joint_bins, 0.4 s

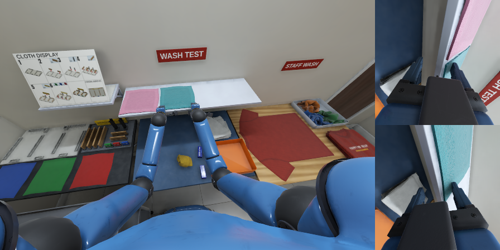R joints -13 20 93 -12 -59 -76, 720 -115 1144, 82 0 -57, 57 0 82, 69. L joints -15 20 93 -14 -59 105, 715 95 1141, 82 -1 -57, 57 -1 82, 72. Torso joints 842. Base. Head -6 52. Camera 105 -8 1761, 61 -7 -79, -11 -99 0

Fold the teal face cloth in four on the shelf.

128 128 127 128 129 128 188 128 128 127 128 129 128 194 128 128 128 128 128 128
